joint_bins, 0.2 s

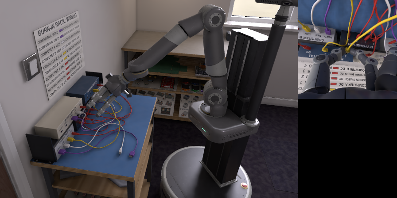R joints 37 7 22 125 -91 15 -3, 632 -211 110, 66 -37 -66, 45 89 -6, 9, tips 0 -17 175, 30 125 157, 0 16 177, -30 125 156. Torso joints 533. Base. Camera 811 855 756, -34 -78 -52, -92 38 3

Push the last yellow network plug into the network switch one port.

128 128 128 128 128 128 128 0 128 128 128 128 128 128 128 128 128 128 128 128 128 128 128 128
